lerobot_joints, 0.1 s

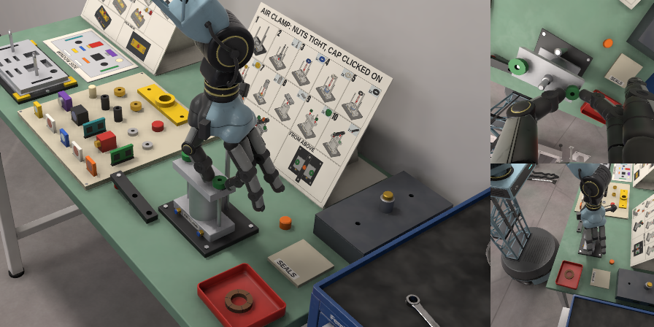R joints 35 32 14 110 -11 39 50, 623 -245 154, 0 1 -100, 44 -90 -1, 23, tips 0 -24 175, 30 104 173, 0 22 177, -30 95 176. Torso joints 570. Base. Camera -7 -1116 981, 50 63 -60, 80 -60 4
{"j1.pos": 34.7, "j2.pos": 31.8, "j3.pos": 13.9, "j4.pos": 110.5, "j5.pos": -11.1, "j6.pos": 39.2, "j7.pos": 50.1, "grip.pos": 15, "thumb_x.pos": 0.0, "thumb_y.pos": -23.9, "thumb_z.pos": 174.9, "index_x.pos": 30.3, "index_y.pos": 104.4, "index_z.pos": 172.6, "middle_x.pos": 0.0, "middle_y.pos": 22.4, "middle_z.pos": 177.3, "ring_x.pos": -30.3, "ring_y.pos": 95.3, "ring_z.pos": 176.2, "t1.pos": 569.9, "forward.pos": 0.0, "left.pos": 0.0, "turn_left.pos": 0.0}

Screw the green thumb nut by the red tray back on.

{"j1.pos": 37.5, "j2.pos": 32.1, "j3.pos": 17.5, "j4.pos": 110.8, "j5.pos": -14.5, "j6.pos": 39.0, "j7.pos": 37.0, "grip.pos": 15, "thumb_x.pos": 0.0, "thumb_y.pos": -23.9, "thumb_z.pos": 174.5, "index_x.pos": 30.3, "index_y.pos": 102.0, "index_z.pos": 173.5, "middle_x.pos": 0.0, "middle_y.pos": 22.8, "middle_z.pos": 176.9, "ring_x.pos": -30.3, "ring_y.pos": 96.3, "ring_z.pos": 175.8, "t1.pos": 569.7, "forward.pos": -0.1, "left.pos": -0.1, "turn_left.pos": 0.0}
